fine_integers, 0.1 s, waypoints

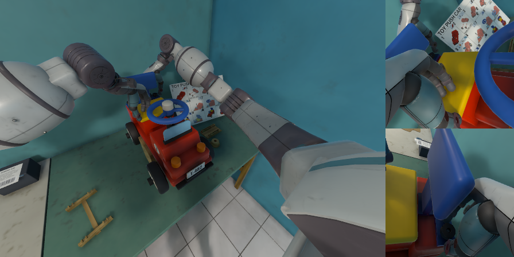R 883 -284 1081, -6 3 -100, 49 87 0, 16, tips 12 32 153, 34 82 155, 9 55 88. L 701 -149 1099, 2 -2 -100, -71 70 -2, 43, tips 21 -26 153, 34 -90 154, 9 -90 154. Base. Head -36 41. Camera 196 -50 1415, 60 -45 -66, -59 -80 0
88281,-28402,108149,-7715,-29733,-243,1621,1168,3189,15336,3364,8217,15528,879,5482,8766,70145,-14908,109927,-12082,28912,-357,4349,2143,-2616,15338,3373,-9000,15439,910,-9011,15426,0,0,0,-6362,7217

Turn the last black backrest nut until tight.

88527,-28499,108090,-7729,-29784,-194,0,1051,5121,15246,3649,6366,15276,878,5479,8732,70136,-14851,108746,-12219,28967,-72,4358,2131,-2587,15338,3440,-9169,15481,918,-9057,15549,31,-46,0,-6220,7218
